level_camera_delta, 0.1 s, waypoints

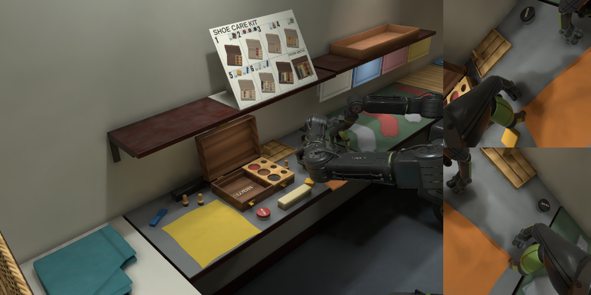R 471 888 1530, 25 94 -23, -70 34 63, 30, tips 15 24 124, 24 69 125, 6 69 125, -10 41 66, -21 39 60. L 316 888 1393, 18 94 -29, 49 -34 -80, 30, tips 15 -24 124, 24 -70 125, 6 -69 125, -10 -41 66, -22 -39 60. Base. Camera 913, -3 48 88, 100 6 0

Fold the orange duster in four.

R498488503501500502501t500500500i500501501m500501500r500500500l500500500 L498488503502500501499t500500500i500500500m500500500r500500500l500500500 B500500500
